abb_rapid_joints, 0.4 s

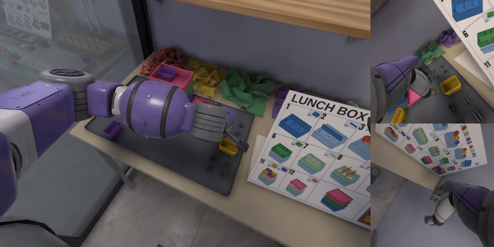R joints -12 147 23 132 114 -79 71, 261 -272 282, -79 -26 -55, 60 -48 -64, 46, tips 15 16 124, 21 78 125, 4 78 125, -12 79 122. L joints 78 36 -86 118 18 -78 80, 462 45 96, 7 -1 -100, -99 10 -7, 19, tips 15 -30 124, 24 -64 126, 7 -64 126, -10 -40 66. Torso joints 468. Base. Head 24 54. Camera 136 30 566, 54 24 -81, 41 -91 0
T_ROB_R: MoveAbsJ [-12.4,146.6,22.7,132.0,114.0,-78.5,70.9], vmax, fine, tool0;
T_ROB_R: g_MoveTo 46.3;
T_ROB_R: Set_thumb [15.1,16.4,123.8];
T_ROB_R: Set_index [21.0,77.6,125.4];
T_ROB_R: Set_middle [4.1,77.7,125.0];
T_ROB_R: Set_ring [-12.4,78.6,121.8];
T_ROB_L: MoveAbsJ [77.8,36.2,-86.3,117.6,18.2,-78.5,80.2], vmax, fine, tool0;
T_ROB_L: g_MoveTo 19.2;
T_ROB_L: Set_thumb [14.7,-29.6,124.4];
T_ROB_L: Set_index [23.6,-63.7,125.6];
T_ROB_L: Set_middle [6.7,-64.0,125.6];
T_ROB_L: Set_ring [-9.8,-40.4,65.6];
Set_torso [467.7];
Set_base [0.0,0.0,0.0];
Set_head [24.0,54.0];

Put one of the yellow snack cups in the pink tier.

T_ROB_R: MoveAbsJ [-12.4,146.6,22.7,131.9,114.0,-78.5,70.9], vmax, fine, tool0;
T_ROB_R: g_MoveTo 46.1;
T_ROB_R: Set_thumb [15.0,16.7,124.3];
T_ROB_R: Set_index [20.9,77.8,125.4];
T_ROB_R: Set_middle [4.0,77.6,125.1];
T_ROB_R: Set_ring [-12.5,78.7,121.7];
T_ROB_L: MoveAbsJ [74.1,30.5,-88.7,113.7,12.8,-78.7,82.3], vmax, fine, tool0;
T_ROB_L: g_MoveTo 19.4;
T_ROB_L: Set_thumb [14.9,-30.2,125.1];
T_ROB_L: Set_index [23.6,-63.8,125.6];
T_ROB_L: Set_middle [6.7,-64.1,125.7];
T_ROB_L: Set_ring [-9.8,-40.5,65.0];
Set_base [0.0,-0.1,0.0];
